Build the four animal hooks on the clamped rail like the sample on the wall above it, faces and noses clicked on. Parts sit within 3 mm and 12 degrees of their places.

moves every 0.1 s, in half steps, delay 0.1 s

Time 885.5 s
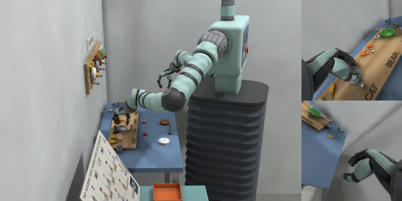C522 R522677745500600500405500533031t512517604i520561605m505561605e612662741 L468687644505596527595504469030t513481604i520440605m505439605e525626563

Lt500493499i500504499m500504499
L502496502t500499500i500501500m500501500
L502488502t500502500i500499500m500501500
L502478502
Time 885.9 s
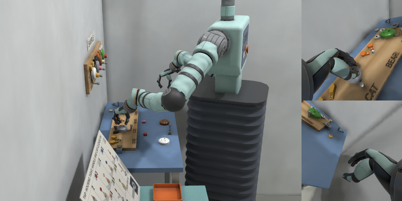C522 R522677745500600500405500533031t512517604i520561605m505561605e612662741 L469686644505596527595504469023t513477604i520443605m505441605e525626563

L502472500
L502468500
L502472502
L502480502
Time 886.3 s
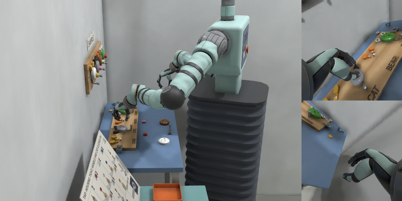C522 R522677745500600500405500533031t512517604i520561605m505561605e612662741 L469681644505596527595504469026t513479604i520442605m505441605e524624562

L502490500
hold
hold
L500498502493502493500t500506500i500494500m500495500
L499502504481504486500
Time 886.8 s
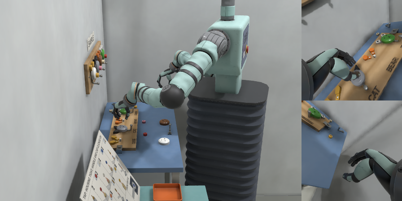C522 R522677745500600500405500533031t512517604i520561605m505561605e612662741 L468680644505596527595504469026t513480604i520441605m505441605e524622561

L495508507465504477500i500496500
L494510509455504470500
L495504507460504473500
L497500507472504481500
